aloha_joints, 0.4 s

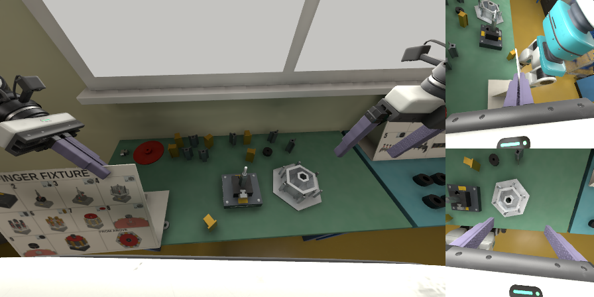R joints 96 76 -79 115 -81 104 -140, 379 -364 298, 0 0 -100, 0 -100 0, 128. L joints 81 81 -83 99 -43 95 125, 321 296 276, -33 -68 -65, -86 -6 51, 3. Torso joints 398. Base. Head 1 52. Camera 145 2 600, 62 1 -79, 2 -100 0
[1.416, 1.417, -1.452, 1.732, -0.747, 1.660, 2.188, 0.02, 1.683, 1.323, -1.383, 2.003, -1.419, 1.823, -2.444, 1.00, 0.398, 0.000, 0.000, 0.000, 0.016, 0.907]

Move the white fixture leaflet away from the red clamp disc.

[1.374, 1.479, -1.469, 1.752, -0.773, 1.650, 2.115, 0.00, 1.684, 1.324, -1.383, 2.005, -1.420, 1.823, -2.444, 1.00, 0.398, 0.000, 0.000, 0.000, 0.016, 0.906]
